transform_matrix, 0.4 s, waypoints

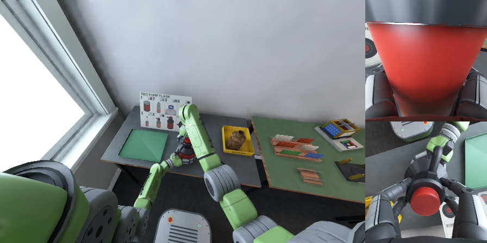R 510 46 202, 0 -1 -100, 23 97 -1, 51, tips 20 -34 145, 18 33 145, -18 34 145, -18 -36 146. L 523 32 58, 71 -70 -10, -70 -71 1, 97, tips 18 59 147, 18 -55 147, -18 -56 147, -18 56 147. Base. Camera 107 13 854, 65 11 -75, 16 -99 0
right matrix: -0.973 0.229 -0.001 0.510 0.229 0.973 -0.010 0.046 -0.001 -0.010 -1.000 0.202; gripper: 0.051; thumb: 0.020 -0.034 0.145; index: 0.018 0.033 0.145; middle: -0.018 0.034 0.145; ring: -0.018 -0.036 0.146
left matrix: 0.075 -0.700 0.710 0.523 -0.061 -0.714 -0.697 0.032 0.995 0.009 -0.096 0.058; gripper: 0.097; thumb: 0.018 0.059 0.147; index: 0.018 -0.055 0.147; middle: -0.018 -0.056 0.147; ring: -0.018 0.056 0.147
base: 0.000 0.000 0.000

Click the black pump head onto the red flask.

right matrix: -0.974 0.227 -0.006 0.510 0.227 0.974 -0.008 0.046 0.004 -0.009 -1.000 0.204; gripper: 0.036; thumb: 0.019 0.001 0.133; index: 0.020 -0.015 0.124; middle: -0.018 -0.015 0.122; ring: -0.018 0.015 0.123
left matrix: 0.083 -0.699 0.710 0.525 -0.061 -0.715 -0.697 0.032 0.995 0.015 -0.102 0.057; gripper: 0.082; thumb: 0.018 0.030 0.148; index: 0.019 -0.008 0.142; middle: -0.017 -0.010 0.142; ring: -0.017 0.012 0.142
